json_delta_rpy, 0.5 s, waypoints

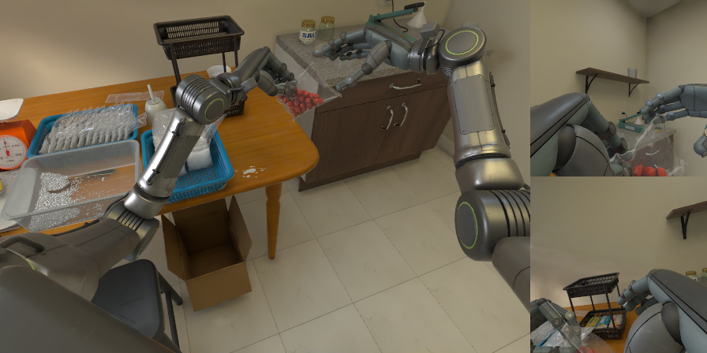R 795 161 333, -28 77 -57, 78 53 34, 100, tips 18 -3 148, 25 115 149, 5 115 149, -15 116 145, -33 116 126. L 744 254 297, 63 -55 -55, -76 -29 -58, 0, tips 17 -38 147, 26 -55 148, 4 -55 148, -14 -56 144, -33 -59 130. Camera 132 36 621, 64 30 -71, 42 -91 0

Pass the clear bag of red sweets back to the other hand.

{"right": {"position": {"x": 14.2, "y": -96.8, "z": 30.6}, "rotation": {"roll": -14.6, "pitch": -9.4, "yaw": -9.6}, "grip": 0.88, "thumb": {"thumb_x": 0.0, "thumb_y": -0.9, "thumb_z": 0.0}, "index": {"index_x": 0.1, "index_y": -0.1, "index_z": 0.0}, "middle": {"middle_x": 0.1, "middle_y": -0.1, "middle_z": 0.1}, "ring": {"ring_x": 0.0, "ring_y": 0.2, "ring_z": 0.0}, "little": {"little_x": 0.1, "little_y": 0.1, "little_z": 0.0}}, "left": {"position": {"x": -78.5, "y": 80.3, "z": -40.3}, "rotation": {"roll": 12.4, "pitch": 10.6, "yaw": 14.1}, "thumb": {"thumb_x": 2.6, "thumb_y": -21.1, "thumb_z": -7.1}, "index": {"index_x": -2.6, "index_y": 12.2, "index_z": -6.1}, "middle": {"middle_x": 1.2, "middle_y": 6.3, "middle_z": -3.6}, "ring": {"ring_x": 0.0, "ring_y": 1.0, "ring_z": -1.0}, "little": {"little_x": 0.1, "little_y": 0.1, "little_z": 0.0}}}
